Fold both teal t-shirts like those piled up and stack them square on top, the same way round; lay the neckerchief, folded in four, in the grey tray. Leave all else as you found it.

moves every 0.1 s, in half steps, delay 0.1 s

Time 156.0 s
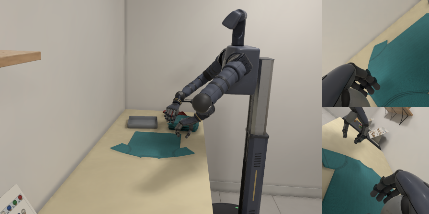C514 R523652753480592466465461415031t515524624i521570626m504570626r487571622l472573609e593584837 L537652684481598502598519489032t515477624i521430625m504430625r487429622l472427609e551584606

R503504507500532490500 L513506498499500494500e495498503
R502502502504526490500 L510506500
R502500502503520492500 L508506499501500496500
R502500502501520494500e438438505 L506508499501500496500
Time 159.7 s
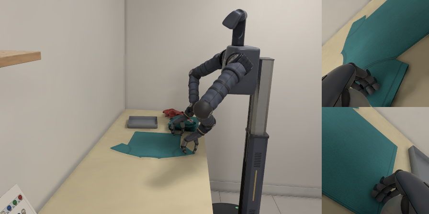C514 R534677762500600500401500510031t515524624i521570626m504570625r487571622l472573609e566582825 L548677685500600500599500489032t515477624i521430625m504430625r487429622l472427609e553594613

Lm500499500
R500504500t500505500i500494500m500495500r500494500l500495500 L500502500t500494500i500504500m500505500r500505500l500505500
R498504502 L498504502
R496506501t500505500i500494500m500495500r500494500l500495500 L494506501i500504500r500505500l500505500
R494506501t500505500i500494500m500495500r500494500l500494500 L494506499t500495500i500504500m500505500r500505500l500506500
R496506501t500504500i500494500m500496500r500494500 L494506499i500504500m500504500r500505500l500506500
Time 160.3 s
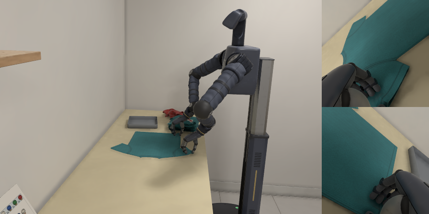C514 R533678762499600500401499510021t515528624i521564626m504565625r487565622l472568609e566582825 L547678686500600500599500489023t515472624i521434625m504435625r487434622l472432609e553594613

R496506501t500504500i500494500m500496501r500494500l500494500 L492506499t500496500i500504500m500504500r500505500l500506500
R496506501t500505500i500494500m500496501r500494500l500494500 L492506499t500495500i500504500m500504500r500505500l500506500
R496506501t500505500i500494500m500496500r500494500l500494500 L492506499t501495500i500503501m500504501r500505500l501506500
R496506501t500505500i500494500m500495500r500494500l501494500 L494506499t501495500i500503501m500504501r500505500l501506500
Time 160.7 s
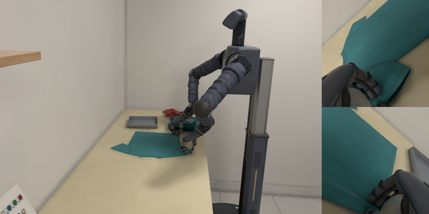C514 R531678763499600500401499510010t515533625i521557626m504559625r487558622l472561610e565582825 L546678686500600500599500489013t514468625i521439625m504440625r487440622l472440610e553594613

R496506501t500505500i500494500m500495500r500494500l501494500 L494506499t501495499i500504500m500504500r500505500l500506500
R496506501t500506500i500494499m500495500r500494500l500494500 L494506499t500495500i500505500m500505500r500505500l500506500
Rt500507499i500494498m500495500r500495499l500494500 Lt500495500i500505500m500505500r500505500l500506500
Rt500504499m500495500 Lt500496500i500504500m500504500r500506500
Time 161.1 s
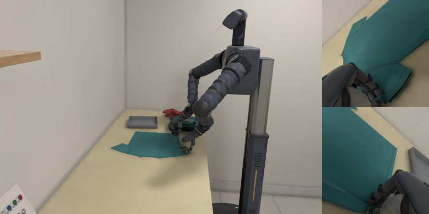C514 R530677763499600500401499510001t515536626i521551626m504553625r487550622l472553610e565581824 L545678686500600500599500489002t515462624i521445625m504446625r487447622l472447610e552593613

Ri500498499m500495500 Lt500493500i501505500m500505500r500505500
Rt501511497i499496499m500499499 Lt500492499i500506499m500505500
Rt502522492i498490496m500497497 Lt500496499i500505499m500503500
Rt504533486i498485493m501495496 Lt501485495i499508497m501505498
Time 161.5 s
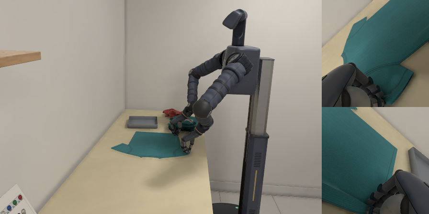C514 R530677763499600500401499510000t515536626i522551626m504549626r487548621l472549610e565581824 L544677686499600500599501489000t515461626i521448626m504449626r487453622l472451610e552593613

Rt504535484i498482492m501493496 Lt502473489i498514494m501507496
Lt504464484i498519492m501509495
hold
R500506500500500498500 L500506498m501510495
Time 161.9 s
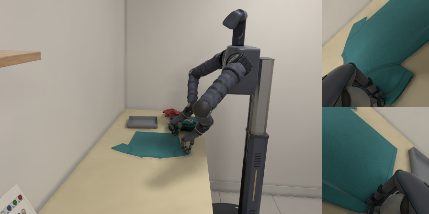C514 R530678763500600500401500510000t514539625i521551626m505550625r487548621l472549610e565581824 L545677686500600500599500489000t514461626i520448626m504450626r487453622l472451610e552593613

R500502500501500496500 L498494498501500496500
R498496502499500494500 L494482497499500494500
R496492501499500492500 L488470500499500492500e485478493
R496488501499500492500 L486464502499500492500e481472493
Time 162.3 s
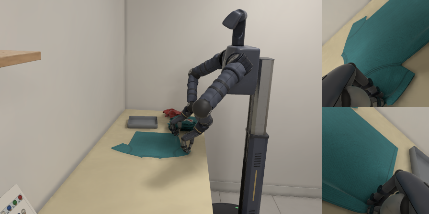C514 R530677763502600500401502510000t514539625i522551626m505551625r487548621l472549610e564580825 L544676686502600500599498489000t515460626i521448626m503450626r487453622l472451610e552592612

R496488501499500492500 L484462501499500492500e483470493
R494488501500500490500 L482462501498500489500e483470493
R492488501500500490500 L477462502498500489500e481468493
R490488500500500490500 L473462501500500488500e481466495
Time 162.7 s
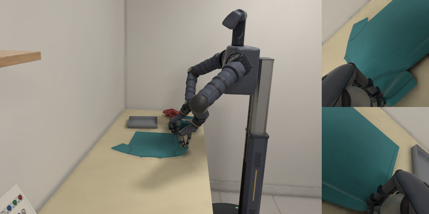C514 R529675763509600499401509511000t514539625i522551626m505551625r487548621l472549610e563577825 L541668686509600499599491489000t515460626i521448626m503450626r487453622l472451610e548586610

R489490502498500487500 L467464502498500487500
R487492502498500486500 L461464503498500486500
R483492503499500484500 L452462506498500486500
R484492501499500484500e477474492 L448464505498500486500
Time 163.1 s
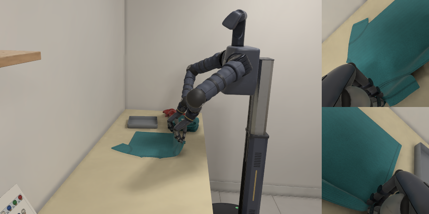C514 R527673763518598498402518511000t514539625i522551626m505551625r487548621l472549610e560574825 L534659687518598498598482489000t515460626i521448626m503450626r487453622l472451610e543578609

R482492501498500486500 L444468506498500486500
R482494501498500486500 L440474506499500484500
R481496503499500484500 L440484506499500484500e477470518
R481498503499500484500 L442494506498500486500e477478524
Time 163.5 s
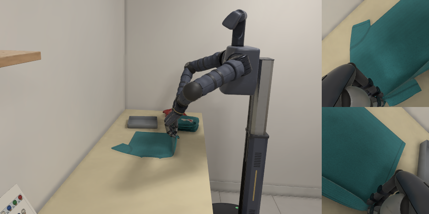C514 R524671763529596497405530510000t514539625i522551626m505551625r487548621l472549610e556569824 L523652688530595497595470490000t515460626i521448626m503450626r487453622l472451610e539571611

R481502503499500484500 L440504506499500484500e479486527
R483504503499500484500 L440512506499500484500
R484504501499500484500 L442516506499500484500
R486504502499500484500 L444522506499500484500
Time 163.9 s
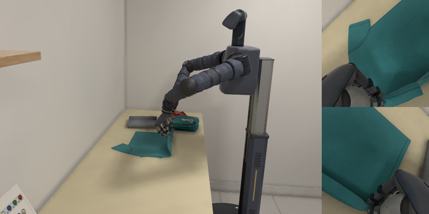C514 R520671764541591496410541510000t514539625i522551626m505551625r487548621l472549610e552566820 L510653689541591496590459490000t515460626i521448626m503450626r487453622l472451610e534567617

R486504502498500486500 L448524505497500485500
R486504502498500486500 L455524504498500486500
R490504500498500486500e485498481 L459526503498500487500
R492504501498500487500e487498483 L463526502498500489500
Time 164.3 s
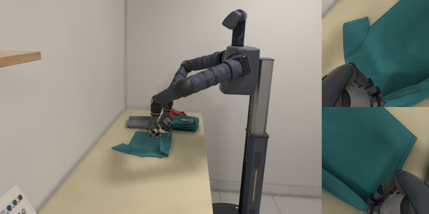C514 R518672764552585495415552509000t514539625i522551626m505551625r487548621l472549610e549566817 L499657690552585494584447491000t515460626i521448626m503450626r487453622l472451610e531570626

R492504501500500490500 L467528502500500490500
R494504501500500490500 L471530503499498492500
R494506501499500492500 L475530502499500492500
R496506499499500492500 L477528502499500492500
